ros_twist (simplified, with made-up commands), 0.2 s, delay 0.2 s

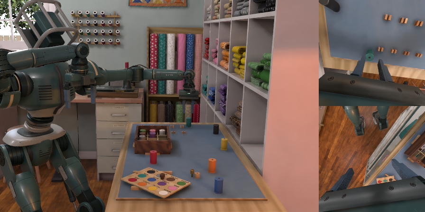R 350 -39 267, 0 0 -100, 0 100 0, 110. L 337 708 104, 0 -1 -100, -79 -62 0, 36. Base. Camera 1464 -849 560, -64 74 -22, 75 66 1

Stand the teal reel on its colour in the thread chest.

right_twist: {linear: {x: 0.000, y: 0.000, z: 0.000}, angular: {x: 0.00, y: 0.00, z: 0.00}}
right_gripper: {position: 0.110}
left_twist: {linear: {x: 0.000, y: 0.000, z: 0.000}, angular: {x: 0.00, y: 0.00, z: 0.00}}
left_gripper: {position: 0.036}
cmd_vel: {linear: {x: 0.000, y: 0.000}, angular: {z: 0.00}}
